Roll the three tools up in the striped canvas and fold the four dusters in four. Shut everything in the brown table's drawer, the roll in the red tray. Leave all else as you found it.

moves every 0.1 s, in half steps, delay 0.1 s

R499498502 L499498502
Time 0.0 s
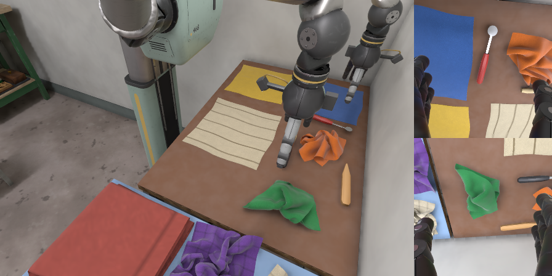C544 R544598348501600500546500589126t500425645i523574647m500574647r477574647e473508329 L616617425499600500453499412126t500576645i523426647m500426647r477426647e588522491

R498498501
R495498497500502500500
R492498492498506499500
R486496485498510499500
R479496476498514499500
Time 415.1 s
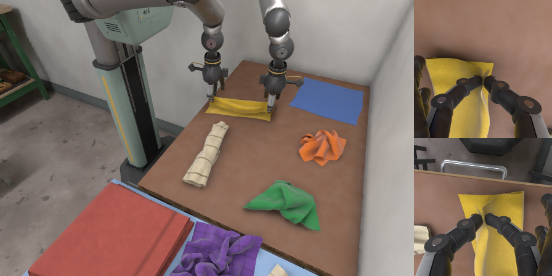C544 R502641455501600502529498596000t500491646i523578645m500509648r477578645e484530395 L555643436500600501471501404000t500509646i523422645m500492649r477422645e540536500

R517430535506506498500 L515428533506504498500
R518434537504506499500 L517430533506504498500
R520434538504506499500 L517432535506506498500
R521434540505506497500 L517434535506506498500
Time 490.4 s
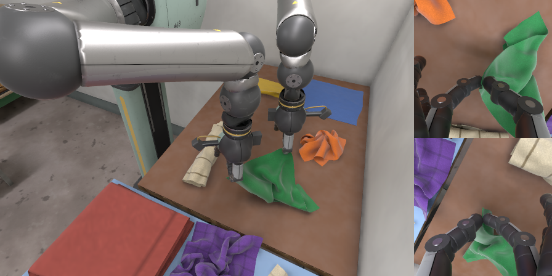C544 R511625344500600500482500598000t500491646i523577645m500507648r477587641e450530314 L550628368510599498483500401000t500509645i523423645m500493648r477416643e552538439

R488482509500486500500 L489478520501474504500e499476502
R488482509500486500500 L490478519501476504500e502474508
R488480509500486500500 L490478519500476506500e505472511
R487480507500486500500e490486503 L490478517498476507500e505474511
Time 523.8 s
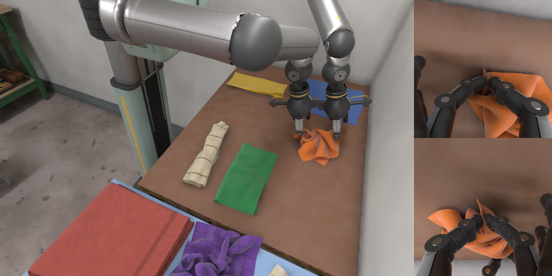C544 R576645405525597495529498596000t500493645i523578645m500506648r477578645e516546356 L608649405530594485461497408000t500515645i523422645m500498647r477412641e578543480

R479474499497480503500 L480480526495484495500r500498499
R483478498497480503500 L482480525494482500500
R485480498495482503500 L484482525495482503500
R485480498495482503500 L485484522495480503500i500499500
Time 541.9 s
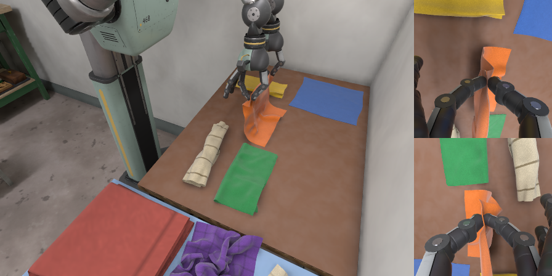C544 R530613411502598481412511546000t500493645i523578645m500506648r477578645e485506377 L553619456510599495588489454000t500515645i523420644m500498647r477410639e551518527

R474524511 L472522511503500505500
R480518509501500504500 L480518509503500503500
R487508505 L489508505
hold
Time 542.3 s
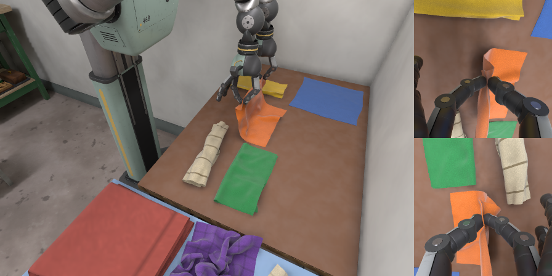C544 R525618413498598481411507546000t500493645i523578645m500506648r477578645e487510377 L548624459506600497589493454000t500515645i523420644m500498647r477410639e552521527

hold
hold
hold
hold
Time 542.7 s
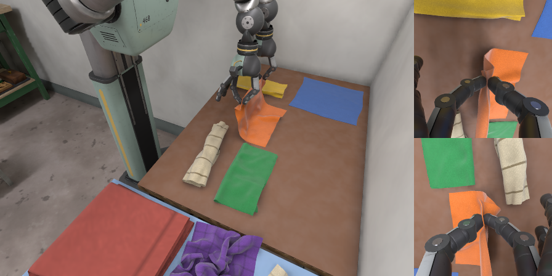C544 R525618413498598481411507546000t500493645i523578645m500506648r477578645e487510377 L548624459506600497589493454000t500515645i523420644m500498647r477410639e552521527

hold
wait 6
R490504503 L494504502
R481510507502500501500 L490510503501500502500e501500496
R475520508 L489516505
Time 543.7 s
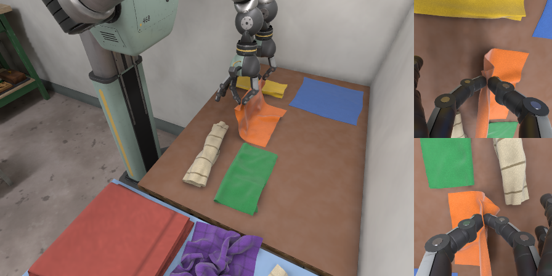C544 R524619414498598481411507546000t500493645i523578645m500506648r477578645e487510377 L547625459506600497589493454000t500515645i523420644m500498647r477410639e552522527

R477528508501500502500 L493522504502500501500
R494532500501500504500 L504526499
R512530491e512518505 L516526492501500502500
R525526485502500501500 L523524486501500502500
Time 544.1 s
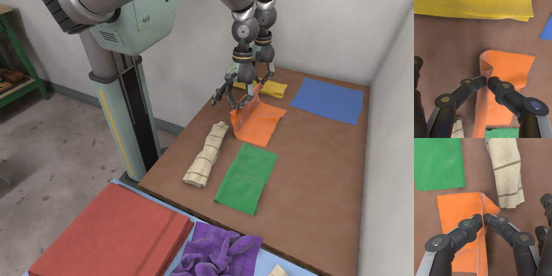C544 R522625415496598483411504546000t500493645i523578645m500506648r477578645e488514377 L547630459505600498589495454000t500515645i523420644m500498647r477410639e553524525

R530522482 L525520485501500502500t500492497m500512494
R528524480501500502500 L525520485501500502500t500493498m500511495
R527526483501500502500 L523522486501500502500
R527528485502500501500 L522524488502500501500
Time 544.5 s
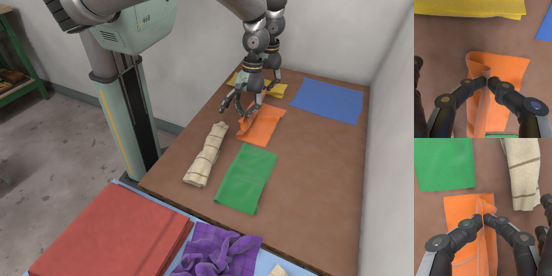C544 R529631411494598483411502546000t500493645i523578645m500506648r477578645e491518378 L553635456502600499589497454000t500514645i523420644m500498648r477410639e554527522

R527528483 L522524488502500501500
R525528483501500502500 L521524486501500502500
R525528483501500502500 L521524486501500502500
R525530485502500501500 L520524489501500502500
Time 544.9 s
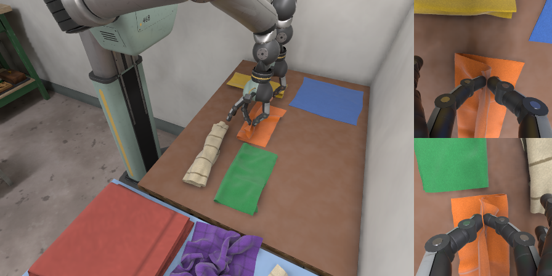C544 R535637408492598484411500546000t500493645i523578645m500506648r477578645e493524380 L559641453500600500589500454000t500514645i523420644m500497648r477410639e555531518

R527530485504500499500 L520524489
R525530485504500499500 L520524489502500501500
R523528486504500499500 L518520489
R517522487504500499500e506536498 L512516491
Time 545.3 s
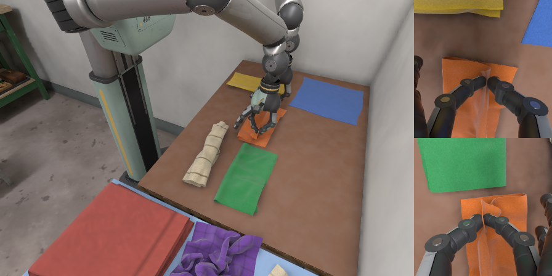C544 R542645405491599487411498546000t500493645i523578645m500506648r477578645e495530381 L564647451499600501589502454000t500514645i523420644m500497648r477410639e556535513

R512516491e503532495 L509510494500500500500
R505508495 L503502497
Lm500512494
L498498501
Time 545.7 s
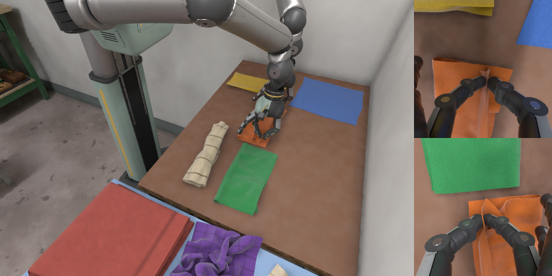C544 R545648403492599488411498546000t500493645i523578645m500506648r477578645e496535381 L566649450498600501589502454000t500514645i523420644m500497648r477410639e556537511

hold
hold
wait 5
R499500498
R505502497499500502500 L499498498
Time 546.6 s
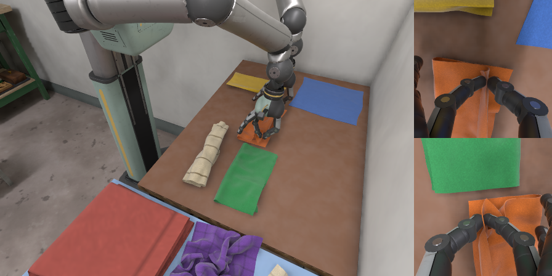C544 R544648403492599488411498546000t500493645i523578645m500506648r477578645e496535381 L566649450498600501589502454000t500514645i523420644m500497648r477410639e556537511

R511504493495500503500 L503498497
R513506493493500504500 L505500497
R511504495492500502500 L503500497
R507502496494500502500e508520516
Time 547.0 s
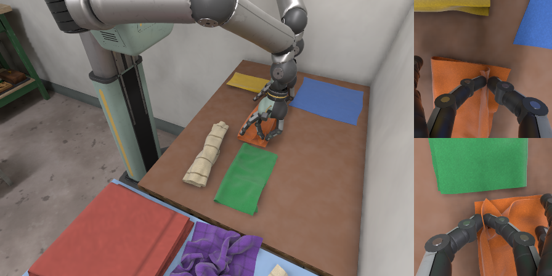C544 R547649402490598485411498546000t500493645i523578645m500506648r477578645e498537385 L567649449498600501589502454000t500514645i523420644m500497648r477410639e556537510

hold
L498498499
hold
hold
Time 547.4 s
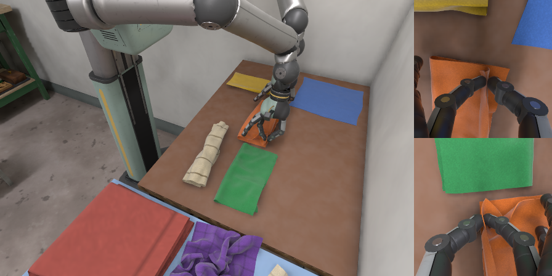C544 R548649401489598483411498546000t500493645i523578645m500506648r477578645e499539387 L567649449498600501589502454000t500514645i523420644m500497648r477410639e556537510

Rm500481490 Lm500511494
Rt500505497i500507497m500489494r500506497 Lt500500499i500494497m500502497r500497498
Rt500492499i500517491m500504497r500514492 Lt500511500i500486492m500484500r500494495
Rt500484500i500519489m500515499r500519489 Lt500519500i500486492m500472499r500488490
Rt500482500i500517488m500517499r500515490 Lt500519500i500487491m500472500
